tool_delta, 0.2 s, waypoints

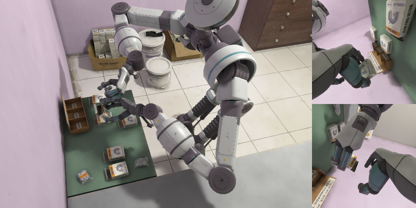R -243 969 931, -92 32 -25, 24 -6 -97, 43, tips 19 14 150, 21 102 151, 8 54 93. L -220 1069 887, -93 23 -30, 31 0 -95, 62, tips 21 -17 153, 30 -99 154, 6 -99 154. Base. Camera 2036, 2 74 67, 100 -3 0

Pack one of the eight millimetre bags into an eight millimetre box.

R511501529513519516499t500501500m500500500 L529517479501529501485t500487499i500509499m500505499 B500500500
